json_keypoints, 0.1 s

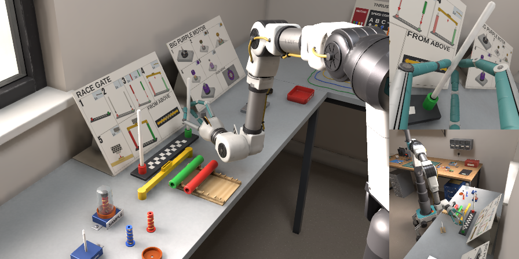R 168 -877 127, 16 -99 0, -99 -16 -1, 15, tips 0 -13 200, 12 9 200, -11 9 200. Base. Camera 631 589 957, -27 -82 -51, -95 31 1
{"arm": {"points": [148.4, -758.6, 126.9, 185.1, -874.2, 126.6, 150.5, -879.8, 126.4], "thumb": [0.0, -12.8, 200.4], "index": [11.7, 8.8, 199.7], "middle": [-11.3, 8.7, 199.9]}, "base": [0.0, 0.0, 0.000]}

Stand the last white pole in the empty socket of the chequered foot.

{"arm": {"points": [146.9, -759.2, 148.3, 184.3, -874.7, 148.0, 148.4, -880.6, 147.8], "thumb": [0.0, -14.5, 200.5], "index": [13.2, 8.3, 199.7], "middle": [-12.8, 8.2, 199.9]}, "base": [0.1, 0.0, 0.000]}
